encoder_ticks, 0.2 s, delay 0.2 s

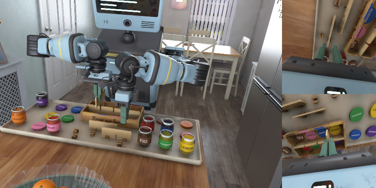R joints 134 22 -88 104 -74 94 -97, 442 -49 1016, 0 0 -100, 1 -100 0, 3. L joints 127 21 -84 79 96 -100 -31, 568 100 1006, 0 0 -100, -100 0 0, 24. Torso joints 378. Base. Camera 1264 258 1409, -91 -14 -39, -18 98 7
3575,2300,1052,3236,1204,3120,940,3,3497,2288,1090,2949,3140,909,1696,24,378,0,0,2048

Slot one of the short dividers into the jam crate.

3556,2302,1041,3247,1183,3104,947,0,3474,2292,1084,2961,3123,927,1701,24,378,0,0,2048
